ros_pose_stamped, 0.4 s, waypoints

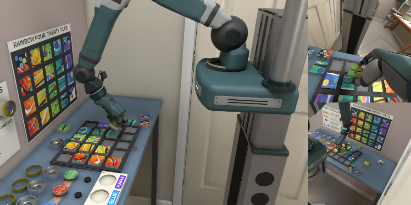R 440 -14 83, 3 -36 -93, -88 43 -19, 25, tips 15 19 124, 15 74 125, 6 45 63. Base. Camera 227 899 593, 7 -91 -41, -100 -9 2
pose: {position: {x: 0.4398, y: -0.0144, z: 0.0834}, orientation: {x: 0.507, y: -0.843, z: 0.163, w: 0.081}}
gripper: {position: 0.0254}
thumb: {thumb_x: 0.0154, thumb_y: 0.0190, thumb_z: 0.1243}
index: {index_x: 0.0150, index_y: 0.0740, index_z: 0.1250}
middle: {middle_x: 0.0064, middle_y: 0.0448, middle_z: 0.0635}
base: {forward: 0.0000, left: 0.0000, turn_left: 0.000}

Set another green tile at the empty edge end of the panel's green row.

pose: {position: {x: 0.4117, y: 0.0282, z: 0.0546}, orientation: {x: 0.680, y: -0.728, z: 0.048, w: 0.079}}
gripper: {position: 0.0105}
thumb: {thumb_x: 0.0162, thumb_y: 0.0296, thumb_z: 0.1226}
index: {index_x: 0.0162, index_y: 0.0633, index_z: 0.1231}
middle: {middle_x: 0.0064, middle_y: 0.0448, middle_z: 0.0634}
base: {forward: 0.0002, left: 0.0000, turn_left: 0.000}
